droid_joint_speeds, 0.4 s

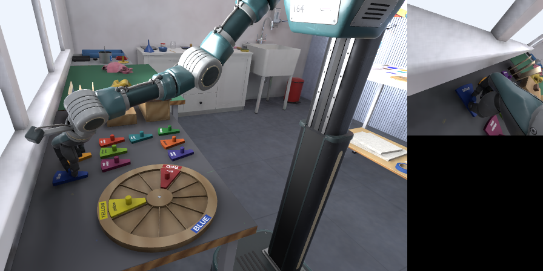R joints 37 2 -24 48 -21 -76 84, 651 -170 25, 0 1 -100, 50 -87 -1, 3, tips 15 34 125, 16 60 126, 7 43 74, -10 40 66, -21 39 59. Torso joints 842. Base. Camera 573 451 425, -40 -79 -46, -90 42 6

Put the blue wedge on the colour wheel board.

[-0.04, 0.03, 0.02, 0.24, 0.02, -0.16, -0.10, 1.00, 0.003, 0.015, -0.006, 0.001, -0.015, -0.006, 0.000, 0.000, -0.008, 0.000, 0.000, -0.008, 0.001, 0.000, -0.006, 0.000, 0.000, 0.000, 0.000]
